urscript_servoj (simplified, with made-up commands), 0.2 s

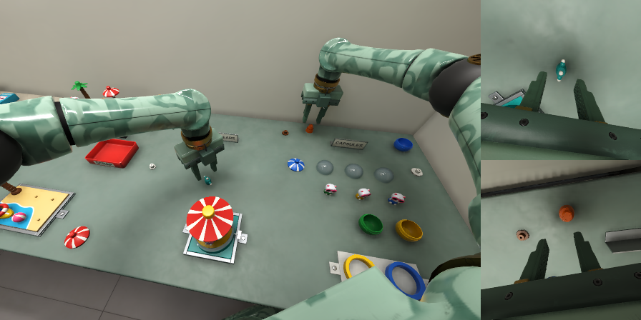R joints 102 50 -105 59 126 -92 60, 601 -451 74, 1 2 -100, -42 -91 -2, 38. L joints 104 -1 -108 73 123 -87 115, 516 -44 59, -1 0 -100, 30 -96 0, 41. Torso joints 247. Base. Head -20 50. Camera 178 -27 496, 60 -22 -77, -34 -94 0
right: servoj([1.7882, 0.8725, -1.8327, 1.0211, 2.2077, -1.6134, 1.0446])
right: rq_move(168)
left: servoj([1.8127, -0.0108, -1.8871, 1.2743, 2.1551, -1.5264, 2.0044])
left: rq_move(160)
set_torso([0.247])
set_base([0.000, 0.000, 0.0000])
set_head([-0.3494, 0.8739])

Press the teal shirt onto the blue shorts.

right: servoj([1.7888, 0.8720, -1.8334, 1.0223, 2.2063, -1.6128, 1.0462])
left: servoj([1.8031, -0.0116, -1.8902, 1.2666, 2.1473, -1.5206, 2.0015])
left: rq_move(173)
set_base([0.000, 0.000, 0.0001])
